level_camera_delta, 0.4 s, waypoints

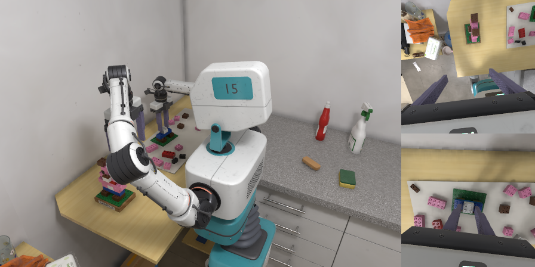R -208 919 1475, 0 100 0, 58 0 81, 40. L -244 625 874, 0 100 0, 46 0 89, 128. Base. Camera 1004, 0 55 84, 100 0 0

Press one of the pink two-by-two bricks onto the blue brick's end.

R538481455500433500504 L500500500 B500500500
